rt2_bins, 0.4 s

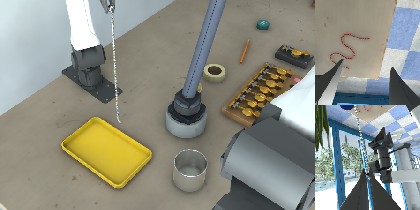R 178 -35 390, 36 71 -60, -89 45 0, 7. L 237 315 168, -2 4 -100, -1 100 4, 75. Camera 490 359 667, -52 -48 -71, -68 73 0

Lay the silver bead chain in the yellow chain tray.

0 134 116 83 88 146 118 240 128 128 128 128 128 128 0
